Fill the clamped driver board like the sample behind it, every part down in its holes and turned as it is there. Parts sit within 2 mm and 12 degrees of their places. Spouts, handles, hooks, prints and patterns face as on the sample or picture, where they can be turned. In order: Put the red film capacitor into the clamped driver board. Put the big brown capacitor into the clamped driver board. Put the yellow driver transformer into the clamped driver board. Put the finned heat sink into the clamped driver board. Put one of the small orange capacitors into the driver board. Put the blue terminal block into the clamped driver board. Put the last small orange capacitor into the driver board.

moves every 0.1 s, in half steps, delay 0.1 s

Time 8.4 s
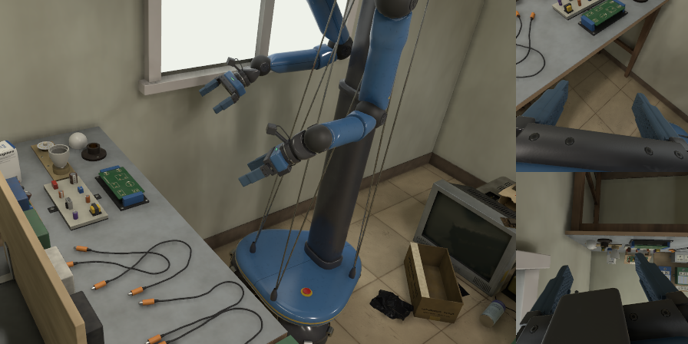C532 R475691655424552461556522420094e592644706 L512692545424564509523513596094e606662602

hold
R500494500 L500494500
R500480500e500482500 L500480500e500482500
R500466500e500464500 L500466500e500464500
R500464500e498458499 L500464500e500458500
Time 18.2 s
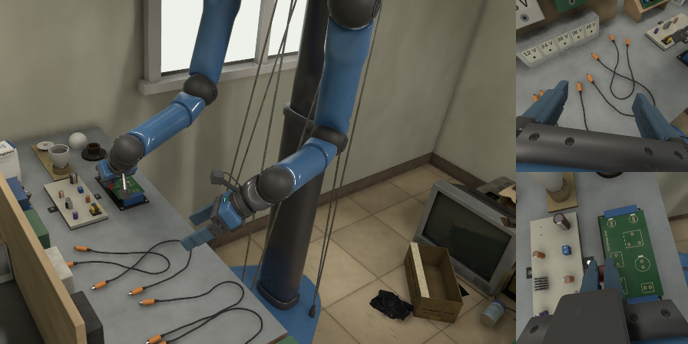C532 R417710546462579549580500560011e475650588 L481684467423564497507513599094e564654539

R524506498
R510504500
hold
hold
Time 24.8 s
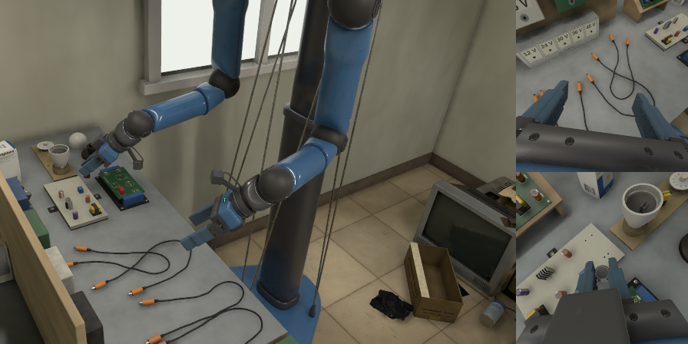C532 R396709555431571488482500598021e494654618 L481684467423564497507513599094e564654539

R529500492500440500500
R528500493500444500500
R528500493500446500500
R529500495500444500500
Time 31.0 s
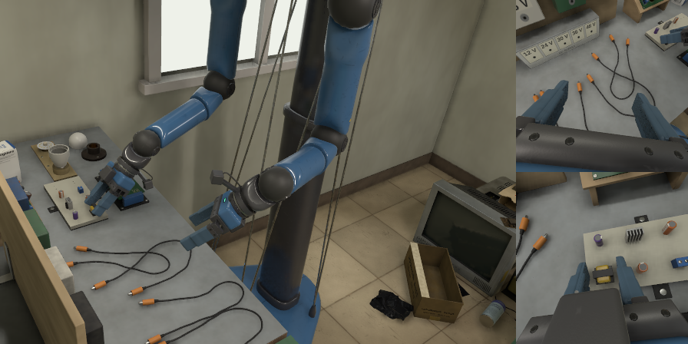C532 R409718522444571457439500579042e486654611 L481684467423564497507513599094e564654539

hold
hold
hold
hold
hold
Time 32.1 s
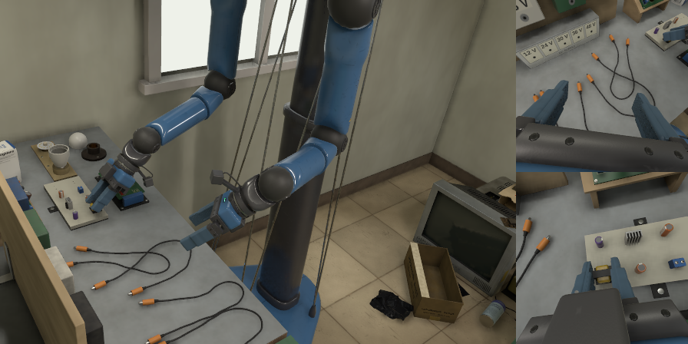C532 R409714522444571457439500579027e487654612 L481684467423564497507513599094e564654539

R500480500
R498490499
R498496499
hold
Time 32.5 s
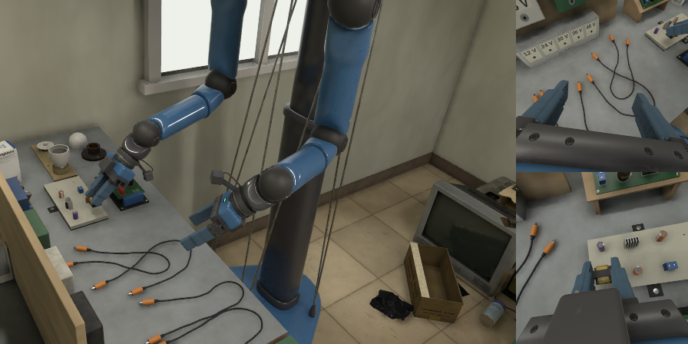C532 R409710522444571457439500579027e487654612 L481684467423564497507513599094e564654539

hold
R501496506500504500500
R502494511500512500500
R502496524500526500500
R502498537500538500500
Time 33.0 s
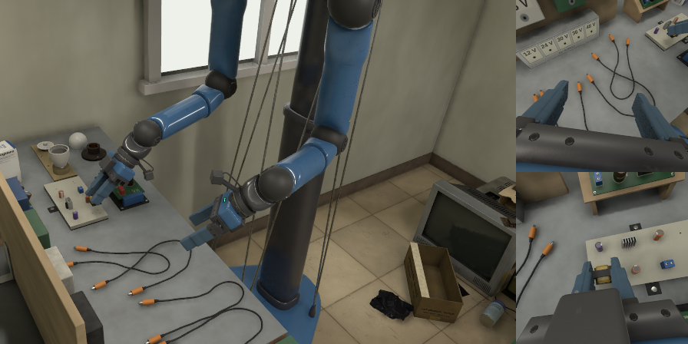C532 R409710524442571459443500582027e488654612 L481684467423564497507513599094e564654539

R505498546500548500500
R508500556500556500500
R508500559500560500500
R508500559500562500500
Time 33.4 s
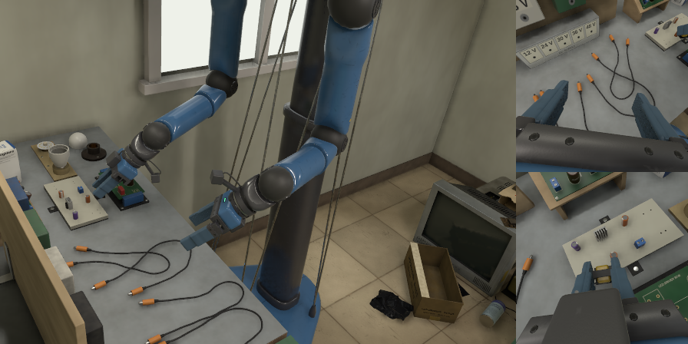C532 R411710535431571486480500598027e488654613 L481684467423564497507513599094e564654539

R510500560500562500500
R511500558501560498500
R514500558501562498500
R514500558500562500500
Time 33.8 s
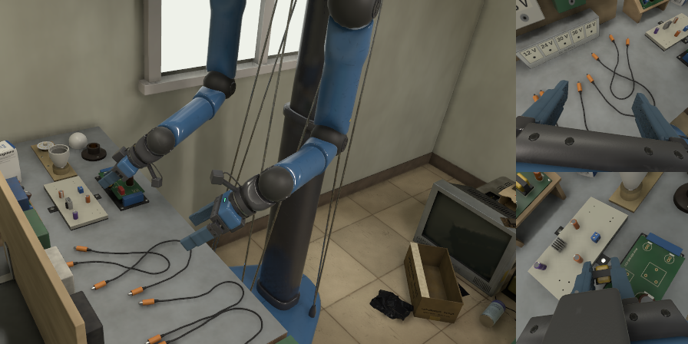C532 R413709548432571518526500596027e486654608 L481684467423564497507513599094e564654539

R515500556500560500500
R518500556501558498500
R515500549501554498500
R513502540500544500500
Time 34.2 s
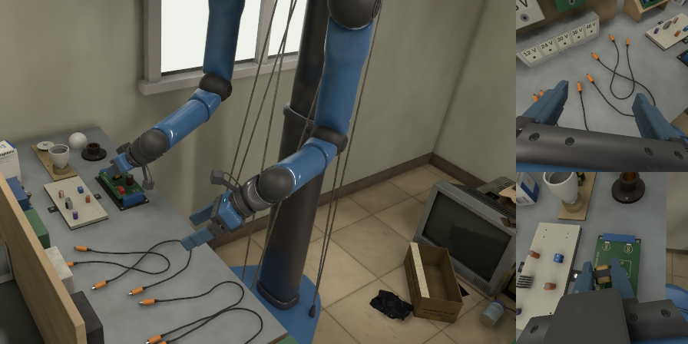C532 R416710559444571544562500578027e484654605 L481684467423564497507513599094e564654539

R510506527500530500500
R506508515501516498500
hold
R500502500
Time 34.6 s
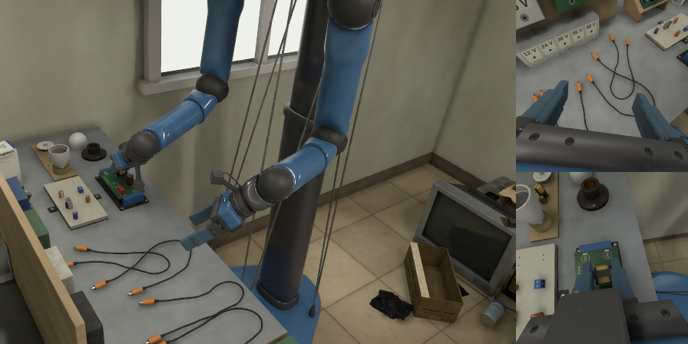C532 R418711566457571556580500561027e481654601 L481684467423564497507513599094e564654539

hold
hold
R500504500
R500508500
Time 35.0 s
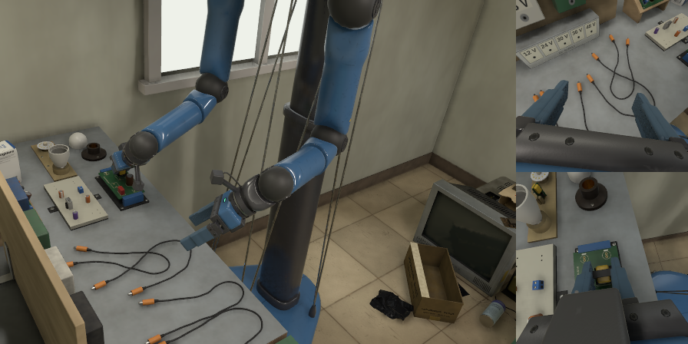C532 R418711566457571556579500561027e481654601 L481684467423564497507513599094e564654539

R500508500
R500508500
R500508500
R502508501
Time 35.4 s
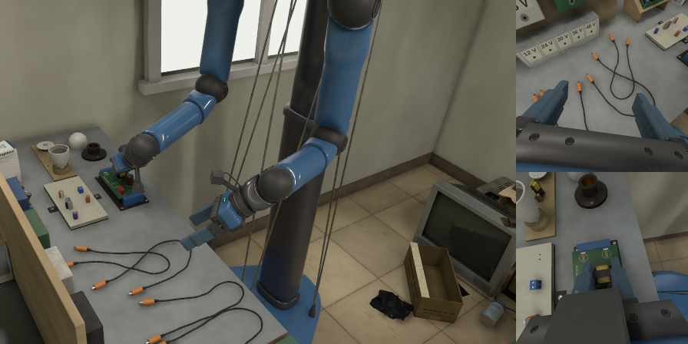C532 R418713566457571556579500561027e481654601 L481684467423564497507513599094e564654539

hold
hold
R500502500500500500500
hold
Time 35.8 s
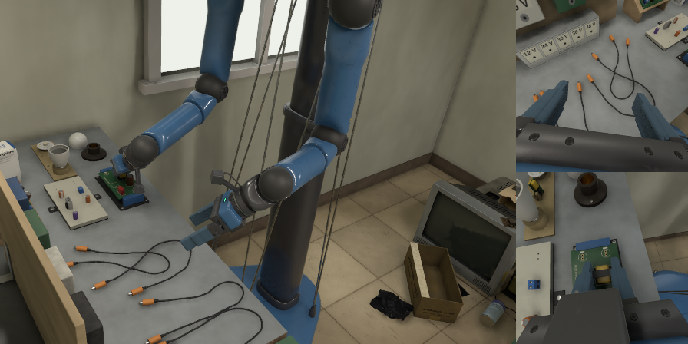C532 R418714566457571556579500561027e481654601 L481684467423564497507513599094e564654539

R500500500
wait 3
R500500500500500500510
R500500500500500500507
hold
hold
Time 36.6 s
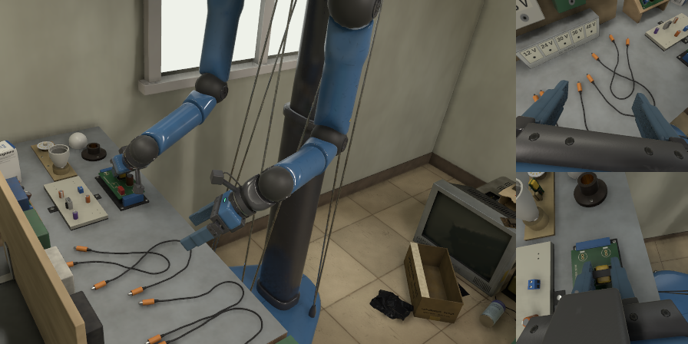C532 R418714566457571556579500561031e481654601 L481684467423564497507513599094e564654539

hold
R499494502
R499488502
R502478501
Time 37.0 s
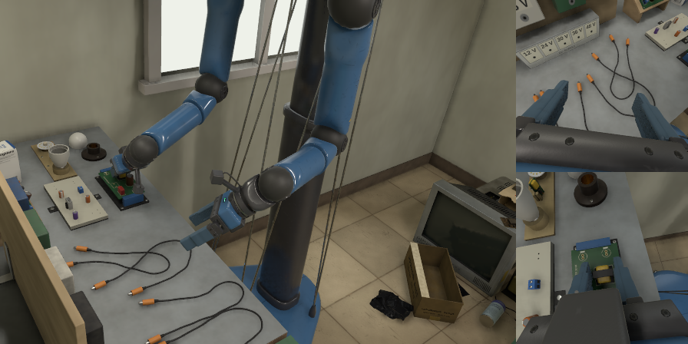C532 R418713566457571556579500561034e481654601 L481684467423564497507513599094e564654539

R500468500
R494470491498500499500
R486482482497500498495
R472492461495500496500
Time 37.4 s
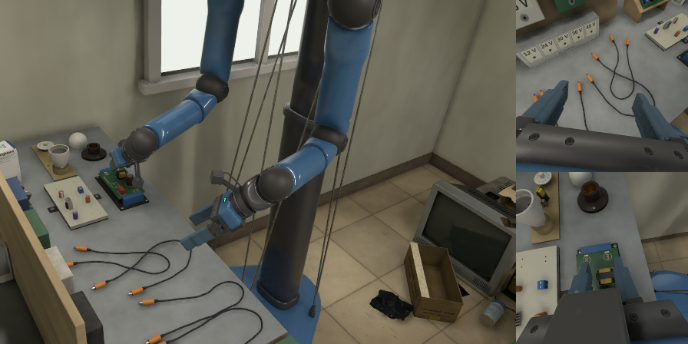C532 R417707565458572555579500561034e481654600 L481684467423564497507513599094e564654539

R458500443492500494500
R450502430489500492500
R445502423487500490500
R443502419487500490500
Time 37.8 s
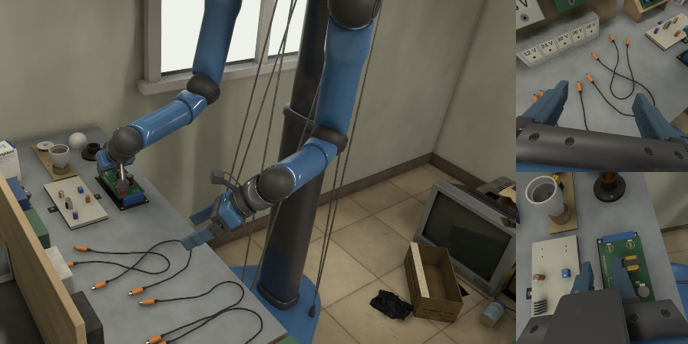C532 R408707552462577551579500561029e471650587 L481684467423564497507513599094e564654539

R443502419487500490500
R447502425486500492500
R451504433486500492500
R465514451490500493500
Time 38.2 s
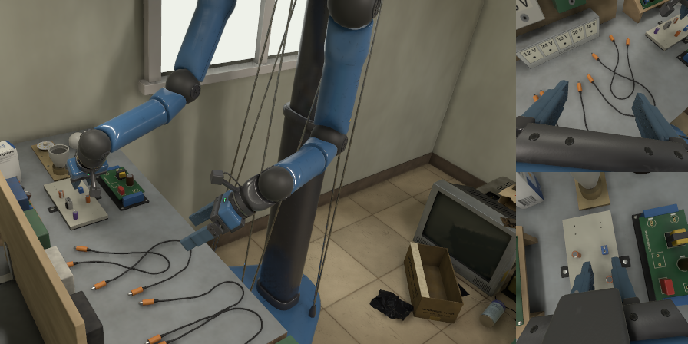C532 R397708536467583544580500560029e461643574 L481684467423564497507513599094e564654539

R477524468494498495500
R489532484
R499536494497500500500
R501528498
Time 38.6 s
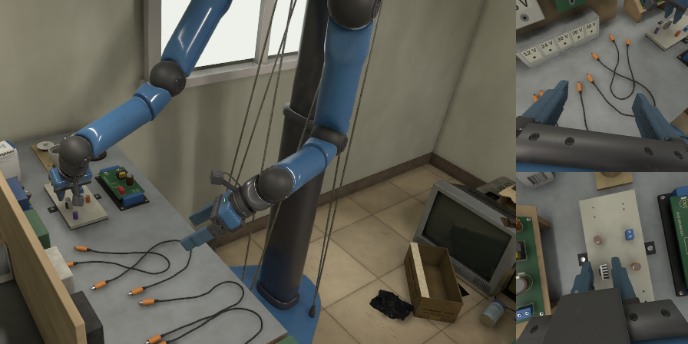C532 R391714528470586540579500561029e452633564 L481684467423564497507513599094e564654539

R500516500
hold
R500502500
hold
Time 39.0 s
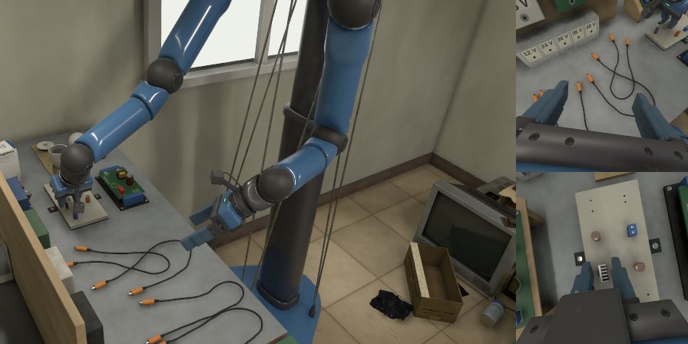C532 R391717528470587540580500561029e452632563 L481684467423564497507513599094e564654539

hold
R500498500500500500481
hold
hold
hold
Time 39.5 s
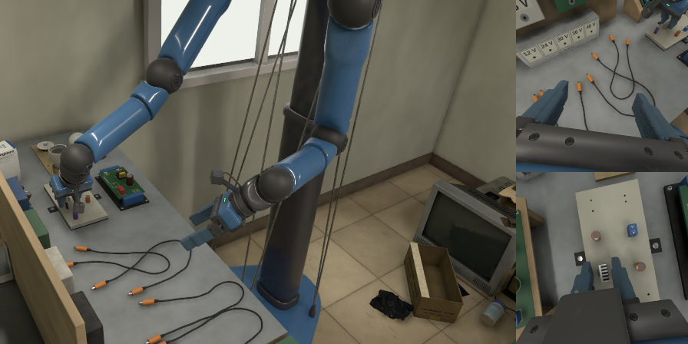C532 R391717528470587540580500561019e452632563 L481684467423564497507513599094e564654539

hold
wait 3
R500494500
R500486500500498500500
R503472502500490500500
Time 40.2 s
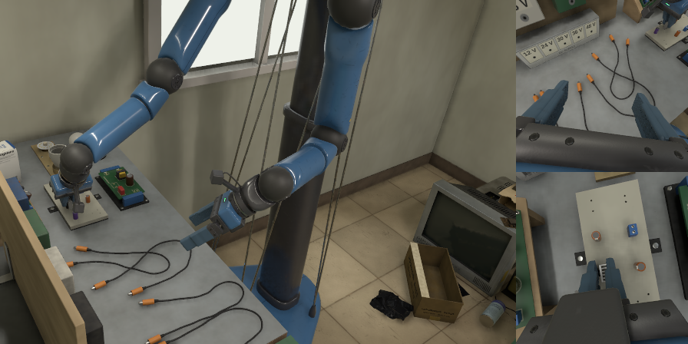C532 R391716528470587539579500561014e452633564 L481684467423564497507513599094e564654539

R504462505500482500500
R507464510500466500500
R510474513502450501500
R511486516502440501500
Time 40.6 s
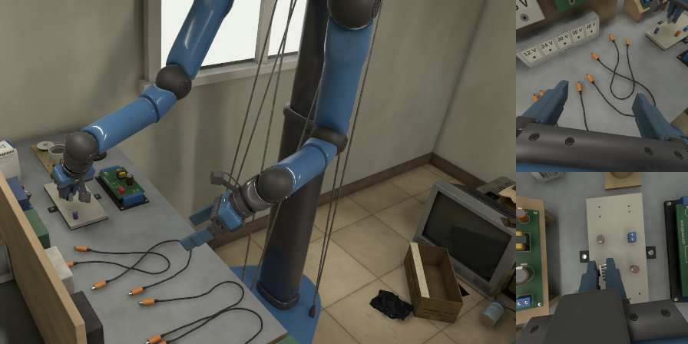C532 R392709529463587532566500575014e461643576 L481684467423564497507513599094e564654539

R511496516500434500500
R514500515500432500500
R515500514502432501500
R516500512502432501500
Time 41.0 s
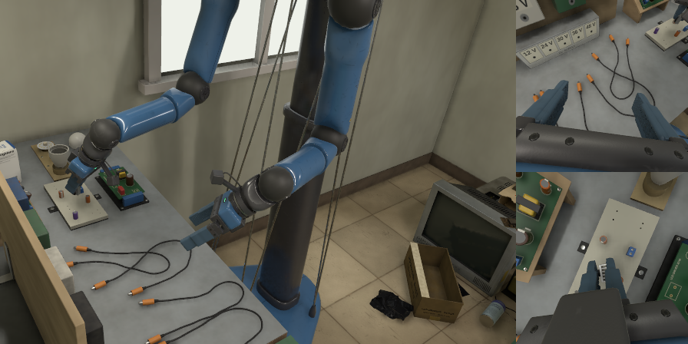C532 R394708532452587513527500596014e470650588 L481684467423564497507513599094e564654539

R519502512500432500500
R519500512500432500500
R520500513500432500500
R520500513500432500500
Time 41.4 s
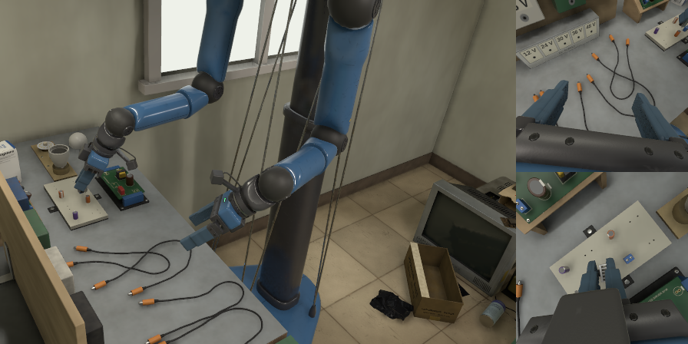C532 R399708535453587485469500595014e481654605 L481684467423564497507513599094e564654539

R522500514500432500500
R522500514500432500500
R524500515500432500500
R525500516500432500500
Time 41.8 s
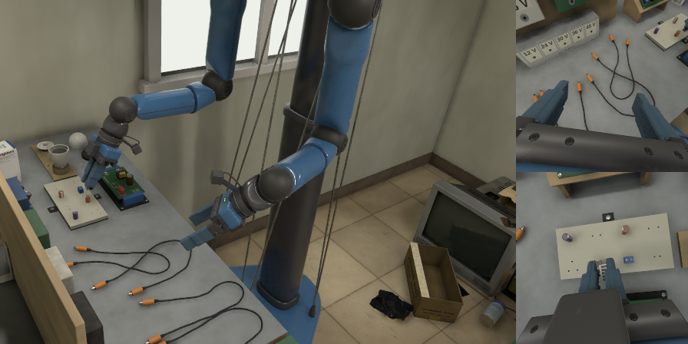C532 R404708538467587463426500567014e486654611 L481684467423564497507513599094e564654539

R525500516500430500500
R525500516500430500500
R526500519502432501500
R524500521502432501500
